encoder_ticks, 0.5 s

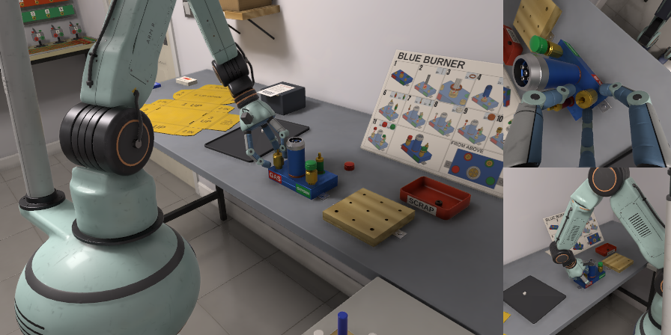R joints -13 25 120 -47 49 -41, 380 -43 919, -4 -55 -83, -5 83 -55, 41, tips 0 -28 147, 25 15 147, -24 15 146. Torso joints 276. Base. Camera -367 -664 1404, 64 61 -46, 65 -75 -9
1899,2329,3416,1514,2609,1583,41,0,-28,147,25,15,147,-24,15,146,276,0,0,2048

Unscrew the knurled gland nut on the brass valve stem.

1899,2329,3416,1514,2608,2305,41,0,-28,147,26,15,147,-24,15,146,276,0,0,2048
